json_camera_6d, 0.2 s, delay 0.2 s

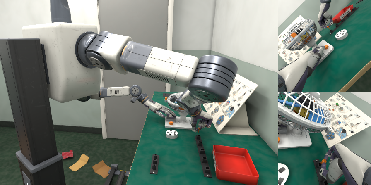R 292 187 909, 7 94 32, 81 -24 53, 3, tips 18 34 106, 18 57 108, 6 45 62, -10 43 56, -22 42 51. L 108 170 1121, 19 95 23, -92 9 39, 30, tips 56 -104 74, 27 -143 95, 5 -155 100, -18 -147 94, -40 -122 85. Base. Camera 1356, -1 -96 -29
{"right": {"position": [0.292, 0.187, 0.909], "rotation": [-0.578, -0.227, 0.784, 0.813, -0.243, 0.529], "gripper": 0.003, "thumb": [0.018, 0.034, 0.106], "index": [0.018, 0.057, 0.108], "middle": [0.006, 0.045, 0.062], "ring": [-0.010, 0.043, 0.056], "little": [-0.022, 0.042, 0.051]}, "left": {"position": [0.108, 0.170, 1.121], "rotation": [-0.349, 0.286, -0.892, -0.918, 0.089, 0.387], "gripper": 0.030, "thumb": [0.056, -0.104, 0.074], "index": [0.027, -0.143, 0.095], "middle": [0.005, -0.155, 0.100], "ring": [-0.018, -0.147, 0.094], "little": [-0.040, -0.122, 0.085]}, "base": [0.000, 0.000, 0.000]}

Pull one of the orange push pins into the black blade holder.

{"right": {"position": [0.296, 0.208, 0.914], "rotation": [-0.578, -0.219, 0.786, 0.813, -0.241, 0.531], "gripper": 0.000, "thumb": [0.018, 0.040, 0.103], "index": [0.020, 0.050, 0.104], "middle": [0.006, 0.045, 0.062], "ring": [-0.011, 0.043, 0.056], "little": [-0.022, 0.042, 0.051]}, "left": {"position": [0.101, 0.190, 1.129], "rotation": [-0.352, 0.271, -0.896, -0.932, -0.011, 0.362], "gripper": 0.016, "thumb": [0.056, -0.104, 0.075], "index": [0.027, -0.139, 0.100], "middle": [0.006, -0.125, 0.124], "ring": [-0.018, -0.145, 0.097], "little": [-0.040, -0.123, 0.085]}, "base": [0.000, 0.000, 0.000]}
